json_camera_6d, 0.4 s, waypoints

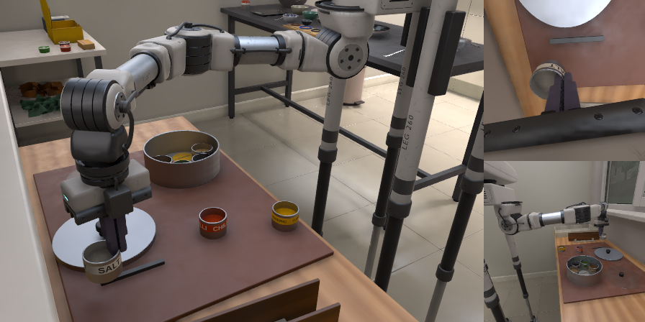R -190 126 642, -2 88 48, 77 -29 56, 2. Base. Camera 534, 1 -88 -48
{"arm": {"position": [-0.190, 0.126, 0.642], "rotation": [-0.636, -0.376, 0.674, 0.772, -0.292, 0.565], "gripper": 0.002}, "base": [0.000, 0.000, 0.000]}

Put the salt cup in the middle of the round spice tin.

{"arm": {"position": [-0.181, 0.058, 0.707], "rotation": [-0.781, -0.307, 0.545, 0.625, -0.368, 0.688], "gripper": 0.000}, "base": [0.000, 0.000, 0.000]}
